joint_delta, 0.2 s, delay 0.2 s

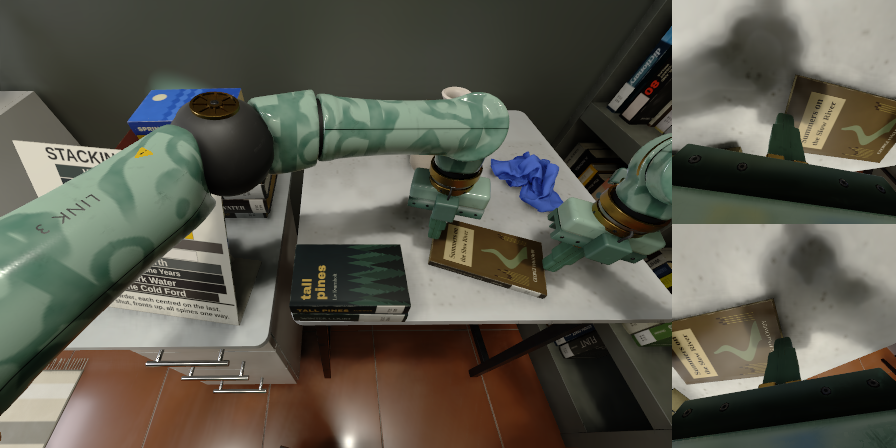R joints 88 64 -74 109 117 -105 88, 514 -315 782, 2 8 -100, -19 -98 -8, 0. L joints 106 -12 -98 57 123 -94 86, 554 -123 782, -1 -8 -100, -19 -98 8, 0. Torso joints 163. Base. Head 9 52. Camera 226 11 1186, 61 9 -78, 15 -99 0

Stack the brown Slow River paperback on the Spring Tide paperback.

R493494498498489509499500 L491493498489491506495500 B500500500
